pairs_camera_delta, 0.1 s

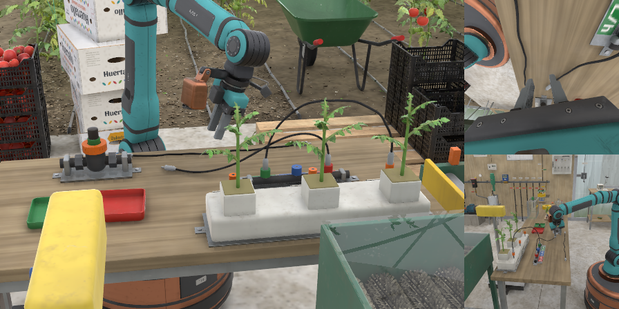R -40 -60 1559, -34 84 42, 40 53 -75, 32. Camera 705, -1 -90 -43

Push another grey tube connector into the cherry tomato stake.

position x=-59 y=+13 z=-20 rotation rx=-3.8 ry=+14.4 rz=+19.9
